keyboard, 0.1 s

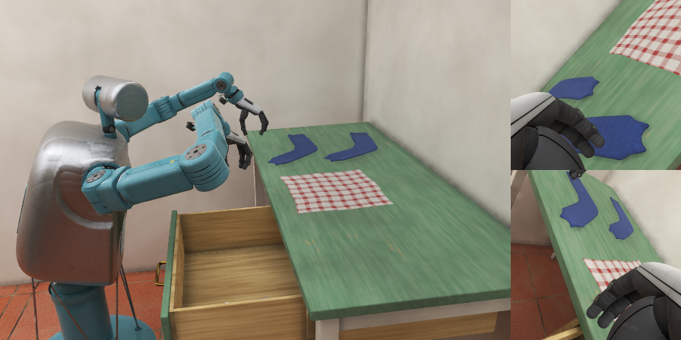R -88 527 1348, 0 100 0, 73 0 68, 46, tips 15 16 125, 21 77 126, 4 77 125. L -31 527 1723, 0 100 0, -100 0 2, 47, tips 15 -16 124, 21 -78 125, 4 -77 126. Base. Camera 1451, -2 37 93, 100 4 0

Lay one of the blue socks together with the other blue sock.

L> x1 B 0 3 -0.1
